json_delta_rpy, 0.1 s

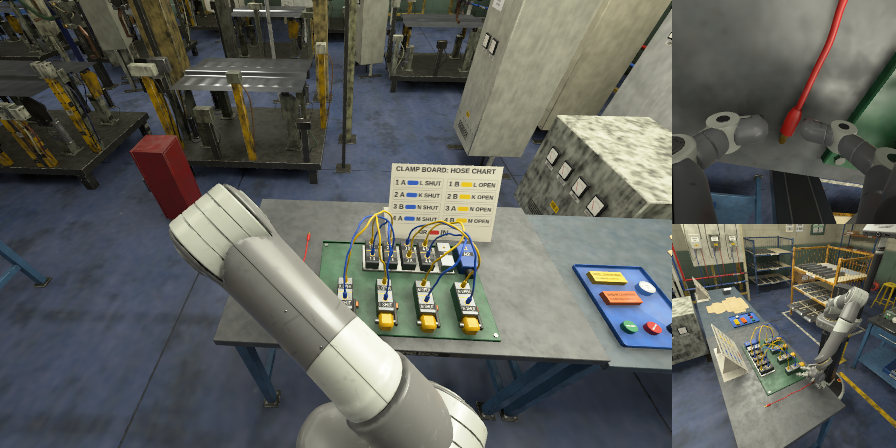R 503 175 19, -5 -15 -99, 7 -99 14, 27, tips 0 -26 158, 30 125 157, 0 24 160, -30 135 146. Base. Head -13 45. Camera 19 142 905, 69 -16 -71, -22 -97 0

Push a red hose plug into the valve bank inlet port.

{"arm": {"position": {"x": 0.2, "y": -0.4, "z": -0.9}, "ring": {"ring_x": 0.0, "ring_y": -1.4, "ring_z": 1.7}}}
